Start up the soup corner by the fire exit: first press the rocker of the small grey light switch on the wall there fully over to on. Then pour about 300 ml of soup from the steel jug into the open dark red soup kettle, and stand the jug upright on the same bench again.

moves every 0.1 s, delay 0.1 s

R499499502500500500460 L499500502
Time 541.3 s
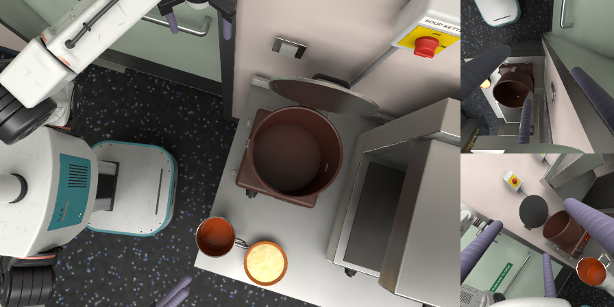C584 R487679197574507567568501426116e373718098 L487684343500600500511500599116e410641285

R500500505500500500460
R502501511499500501460
R505503520498500501460
R508506529497499502460
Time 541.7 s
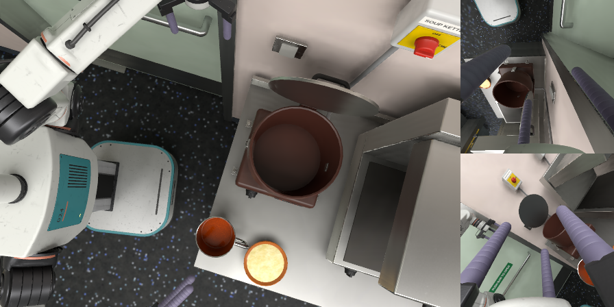C584 R489680202573509567568501426073e376714098 L487684343500600500511500599116e410641285

R511509539497499503460
R513510545497499503460
R512512548497499503468
R511512549497500503500 L498499501
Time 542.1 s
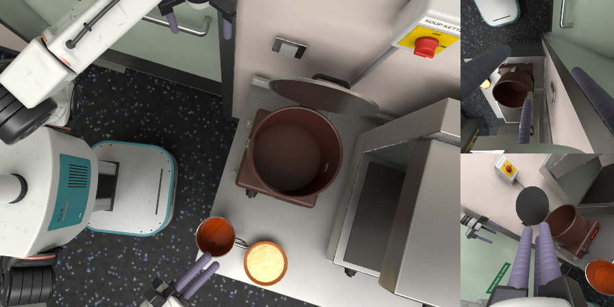C584 R494684218572515568569500428009e385704101 L487684343500600500511500599116e410641285

R509514548498500503500
R506515548499499503500
R504516548500499503500e540483522
R503517548502499503500
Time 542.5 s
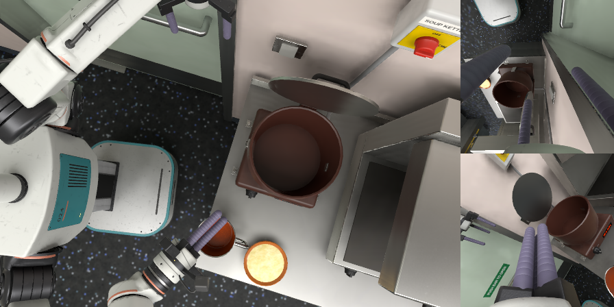C584 R498692242570521569570502428008e405687113 L487684343500600500511500599116e410641285

R502519547503500503500
R500520546503500503500
R498520546504499503500
R497521546505500503500
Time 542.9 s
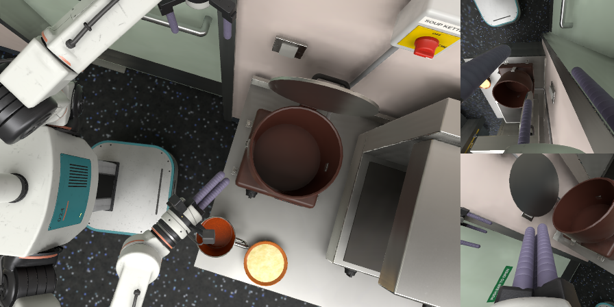C584 R499702263568521570570509429008e424686125 L487684343500600500511500599116e410641285

R496521545506500503500
R497522545507500503500
R498522544507501503500
R499522544508502504500
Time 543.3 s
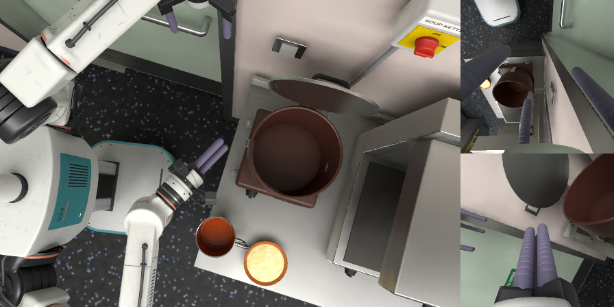C584 R498711281567519571569519430008e439691136 L487684343500600500511500599116e410641285

R501521544509503505500
R505520544509504505500
R510519543510505505500
R515517541510507505500
